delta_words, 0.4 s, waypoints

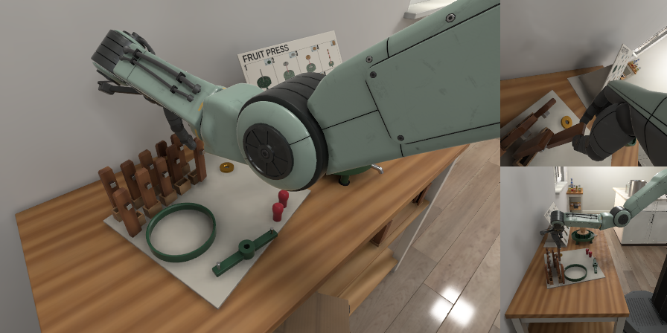R -134 366 583, 16 99 -4, 47 -4 88, 9, tips 20 37 148, 21 77 149, 8 54 76, -14 51 67. Base. Camera 518, -1 61 79, 100 1 0

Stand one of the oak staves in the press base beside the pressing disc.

R right 149 up 48 away 2 tipnear 2 ccw 4 tipright 2 close 9t502517495i503484495m500500500r500500500 B500500500
